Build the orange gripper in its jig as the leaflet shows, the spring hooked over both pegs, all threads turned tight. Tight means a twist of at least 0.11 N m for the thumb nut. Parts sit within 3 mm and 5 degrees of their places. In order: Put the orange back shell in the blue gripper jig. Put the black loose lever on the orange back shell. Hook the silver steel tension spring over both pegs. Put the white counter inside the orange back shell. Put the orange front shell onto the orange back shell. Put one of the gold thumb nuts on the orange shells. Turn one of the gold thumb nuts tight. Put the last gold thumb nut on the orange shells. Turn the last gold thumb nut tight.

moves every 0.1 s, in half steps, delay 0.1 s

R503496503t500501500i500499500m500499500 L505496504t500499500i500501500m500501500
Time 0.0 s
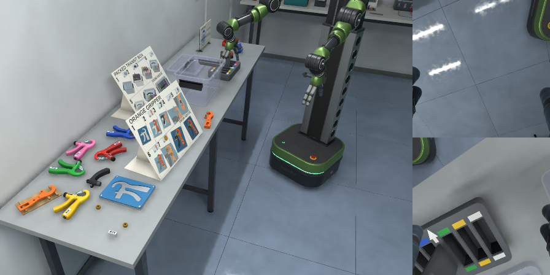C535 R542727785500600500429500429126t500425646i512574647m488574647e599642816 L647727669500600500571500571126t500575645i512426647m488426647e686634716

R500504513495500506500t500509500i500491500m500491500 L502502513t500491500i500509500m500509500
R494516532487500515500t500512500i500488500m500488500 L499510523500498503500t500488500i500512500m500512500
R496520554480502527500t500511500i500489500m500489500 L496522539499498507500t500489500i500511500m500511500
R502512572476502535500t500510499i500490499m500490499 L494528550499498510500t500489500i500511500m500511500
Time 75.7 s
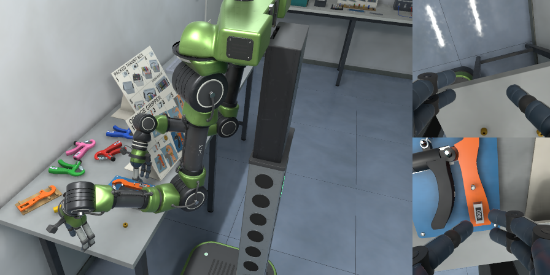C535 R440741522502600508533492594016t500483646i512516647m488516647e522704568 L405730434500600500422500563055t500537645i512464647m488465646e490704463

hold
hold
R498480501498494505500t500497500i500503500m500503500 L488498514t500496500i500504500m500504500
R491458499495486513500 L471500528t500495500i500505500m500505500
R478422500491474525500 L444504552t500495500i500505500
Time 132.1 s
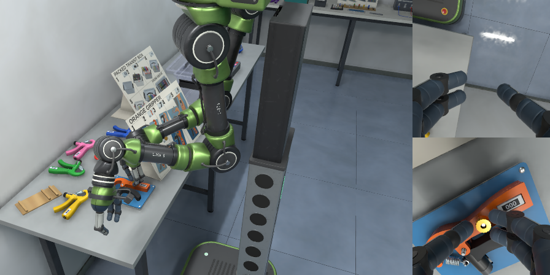C535 R431748525503600499582497443017t500483645i512517647m488517647e514671560 L433705429501600501479502402033t500526646i512476646m488476646e515672474

R502500499499476503500
hold
hold
hold
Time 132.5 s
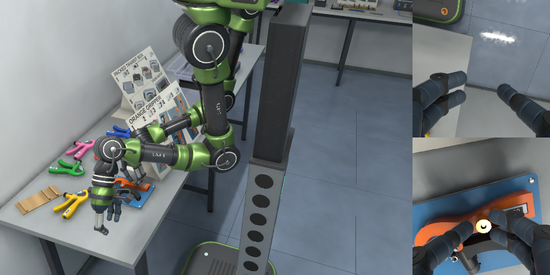C535 R431748524502600499588498452017t500483645i512517647m488517647e516671561 L433705429501600501479502402033t500526646i512476646m488476646e515672474

Rt500503500i500496500m500496500
Rt500504500i500495500m500495500
Ri500495500m500495500
Rt500504501i500495500m500495500
Rt500501499i500498499m500498499
Rt500506497i500495497m500495497
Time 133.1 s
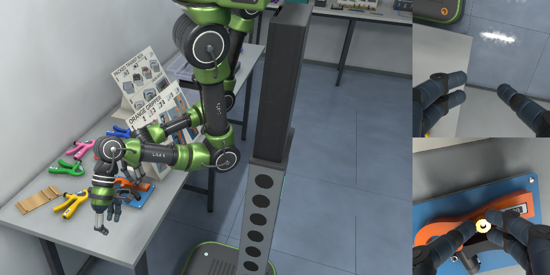C535 R431748524502600499587498451009t500486645i512512647m488512647e516671561 L433705429501600501479502402033t500526646i512476646m488476646e515672474

Rt500511495i500491496m500492496
Rt500512494i500491496m500491496
R503498501500502500500t500511495m500492497
R503498501500516500500t500510496i500491497
R503500501500536500500
R503500503500572500500t500506498i500493497m500494498
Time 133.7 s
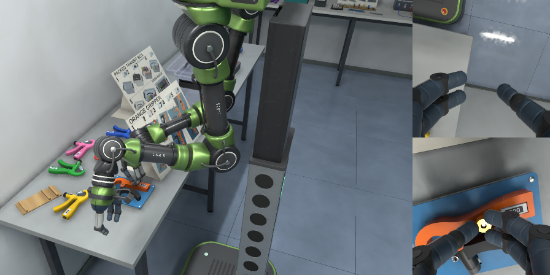C535 R431748524502600499585498447005t500489644i512511646m488510646e515671561 L433705429501600501479502402033t500526646i512476646m488476646e515671474

R505500502500604500500t500502500i500496499m500498500
R505500502501626502500
R505500502502632499500
R505500502502634499500
